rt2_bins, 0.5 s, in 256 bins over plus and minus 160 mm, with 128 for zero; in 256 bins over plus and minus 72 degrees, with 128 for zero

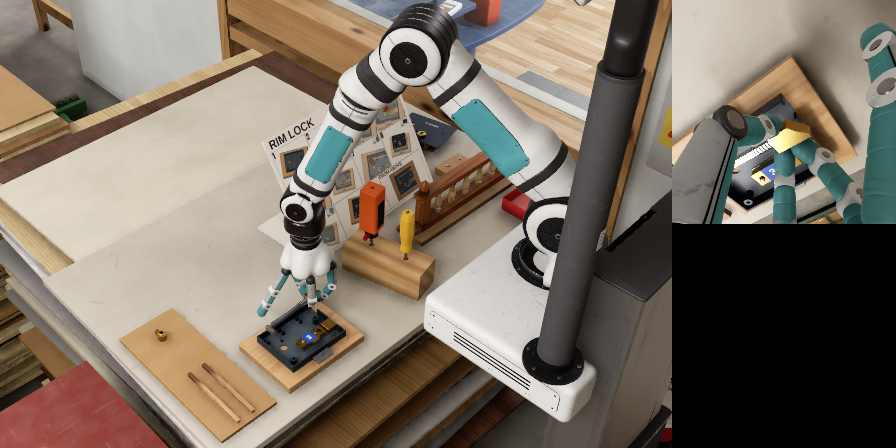R 486 168 77, 0 -4 -100, -100 2 0, 13, tips 0 -16 146, 89 -29 145, 8 11 145, -7 11 145, -100 -32 140. Base. Camera -429 1006 1303, 54 -54 -64, -71 -71 0

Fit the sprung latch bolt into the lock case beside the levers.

0 127 128 118 128 128 128 255 128 128 127 128 128 128 129 128 129 126 127 128 128 128 128 128 128 128
